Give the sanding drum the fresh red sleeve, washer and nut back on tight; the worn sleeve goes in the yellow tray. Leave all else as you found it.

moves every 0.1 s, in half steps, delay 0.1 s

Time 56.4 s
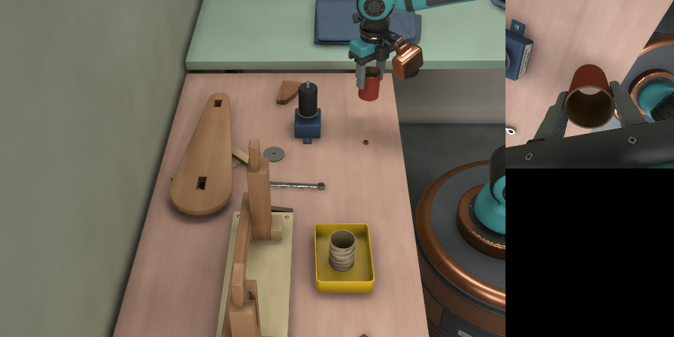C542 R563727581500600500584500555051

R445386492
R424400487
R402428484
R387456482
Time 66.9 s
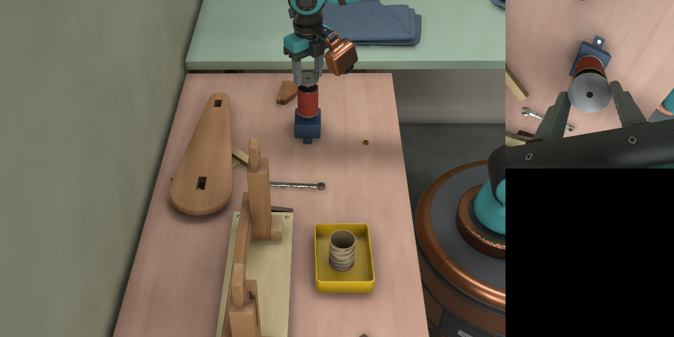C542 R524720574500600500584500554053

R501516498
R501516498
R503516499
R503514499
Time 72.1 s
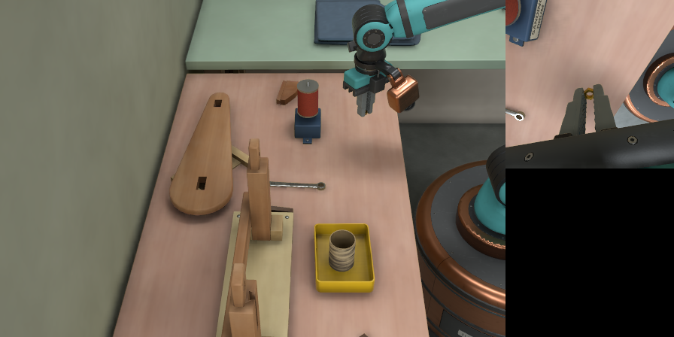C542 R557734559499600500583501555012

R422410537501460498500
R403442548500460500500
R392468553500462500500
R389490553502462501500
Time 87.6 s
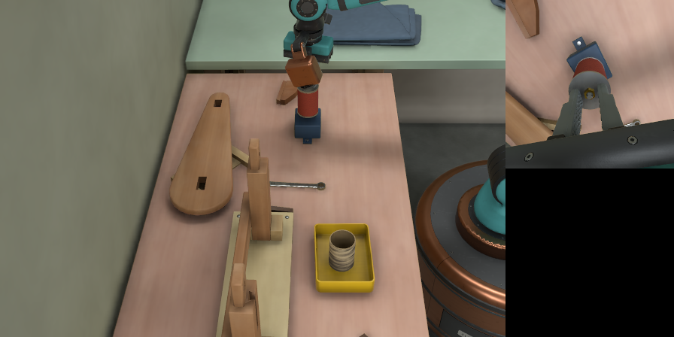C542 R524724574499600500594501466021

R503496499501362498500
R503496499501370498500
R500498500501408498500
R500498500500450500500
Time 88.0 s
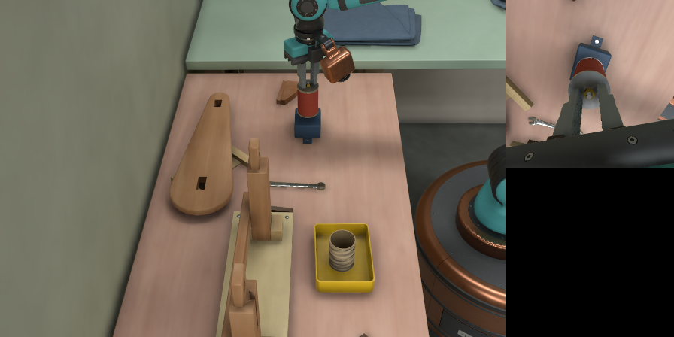C542 R524724574500600500586500550021

hold
R503498499500496500479
hold
hold
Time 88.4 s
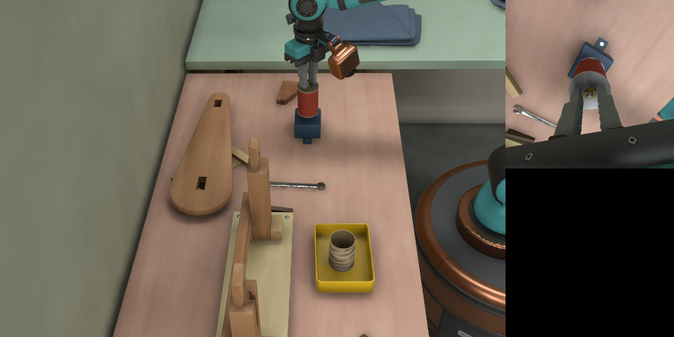C542 R524724574500600500579500562019

hold
R503498499500508500500
R503498499500544500500
R503498499500588500500
R503498499500620500500
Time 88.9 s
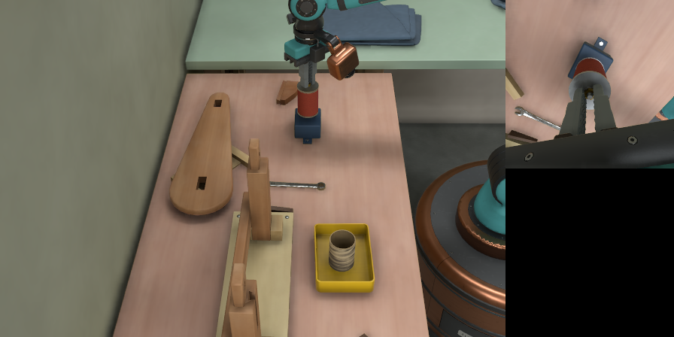C542 R524724574500600500583500556011

R503498499500632500500
R503498499500636500500
R503498499500638500500
R503498499499638502500
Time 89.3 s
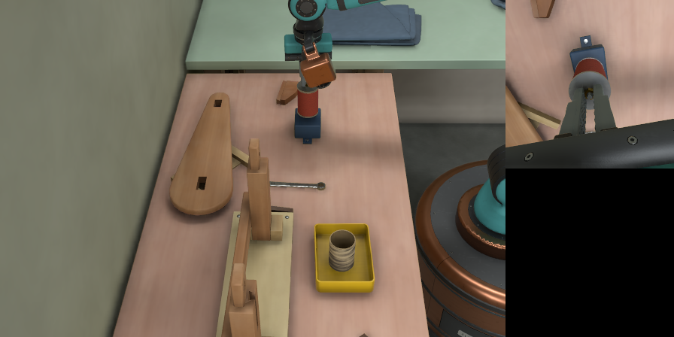C542 R524724574500600500599500487011

R501498498499638502500
R501498498499638502500
R501498498499638502500
R501498498499638502500
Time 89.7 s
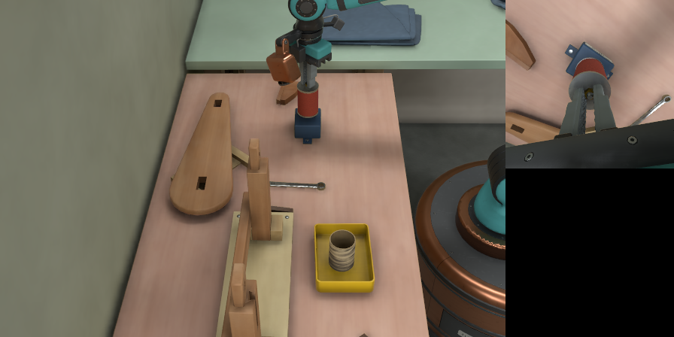C542 R524724574500600500560500420011

R500498500500638500500
R500498500500638500500
R502498501500638500500
R502498501500638500500
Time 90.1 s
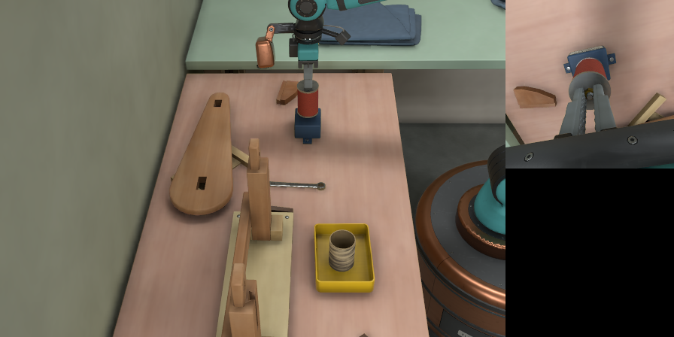C542 R524724574500600500483500401011

R502498501500638500500
R502498501500638500500
R502498501500638500500
R502498501500638500500
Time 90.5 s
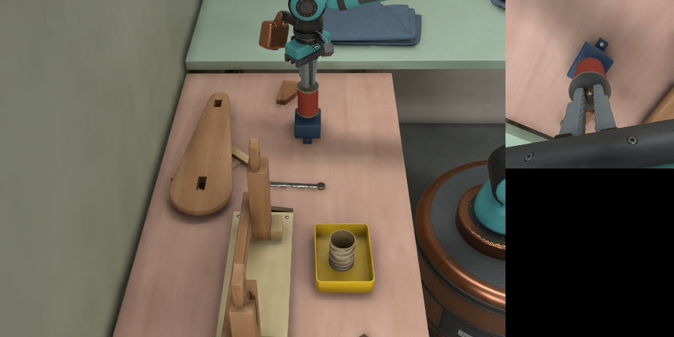C542 R524724574500600500417500444011

R502498501500638500500
R502498501500638500500
R502498501500638500500
R502498501500638500500
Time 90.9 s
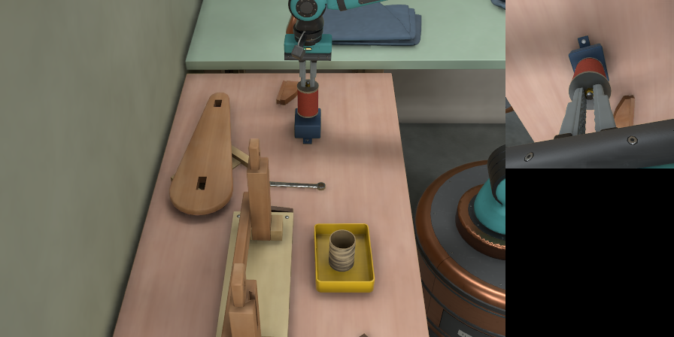C542 R524724574500600500402500520011

R502498501500638500500
R502498501500638500500
R503498499500632500500
R503498499500594500500
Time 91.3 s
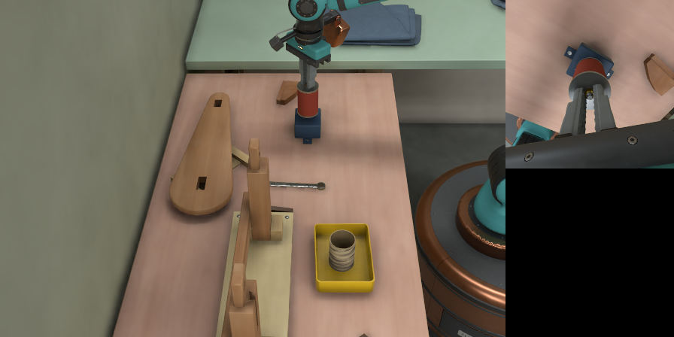C542 R524724574500600500447500585011

R503498499500550500500
R503498499500518500500
hold
hold
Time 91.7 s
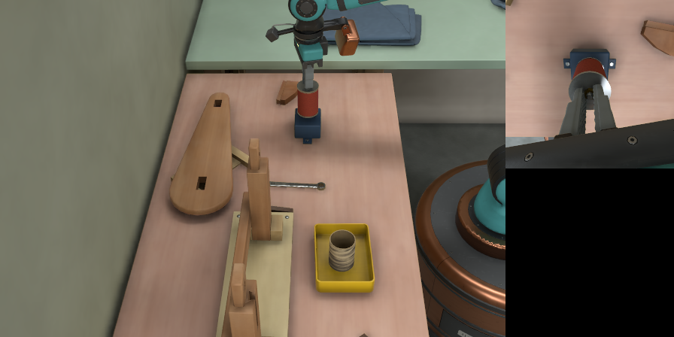C542 R524724574500600500485500599011

hold
R503498499500500500510
hold
hold
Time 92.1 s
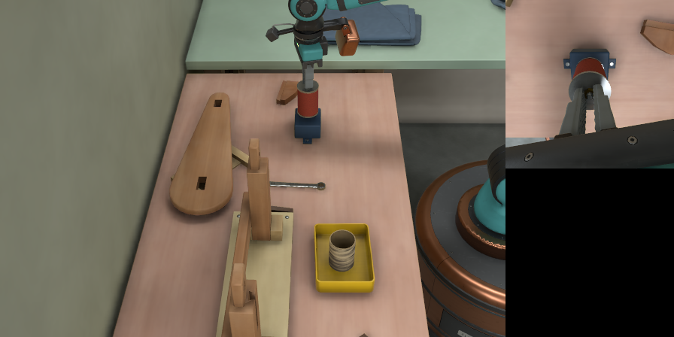C542 R524724574500600500486500599021

hold
R502498501500476500500
R502498501500436500500
R503498499500400500500
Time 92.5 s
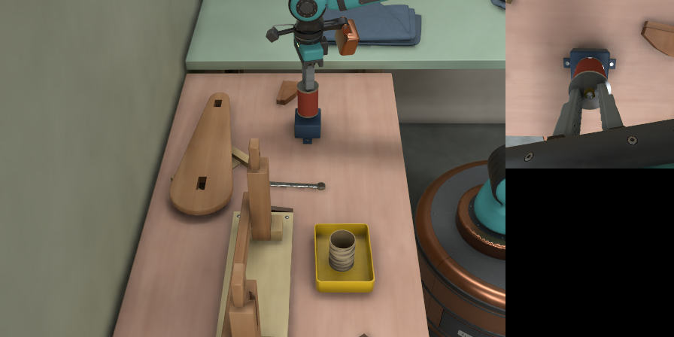C542 R524724574500600500479500598021

R501498498500380500500
R501498498500372500500
R501498498500370500500
R503498499502368501500
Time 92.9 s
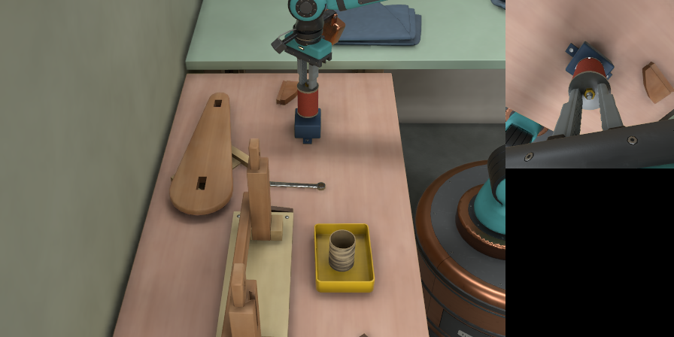C542 R524724574500600500422500563021

R503496499502368501500
R503496499502370501500
R503498499500370500500
R503498499500370500500
